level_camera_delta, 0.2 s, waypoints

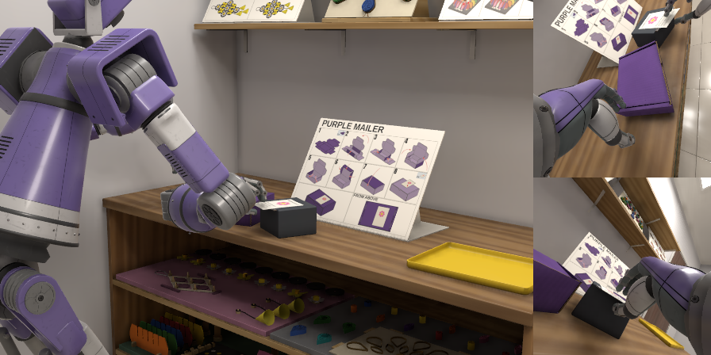R -26 441 1876, 76 56 33, 51 -83 23, 24, tips 15 27 124, 24 66 126, 6 67 126, -10 41 66. L -229 405 2140, -16 98 8, -99 -16 -3, 55, tips 15 -12 125, 24 -82 126, 6 -82 125, -10 -40 66. Base. Camera 524, 0 19 98, 100 0 0

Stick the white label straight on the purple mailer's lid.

R500500500500500500491t500504500i500494499m500494499r500500500 L500500500500500500499t500500500i500500500r500500500 B500500500
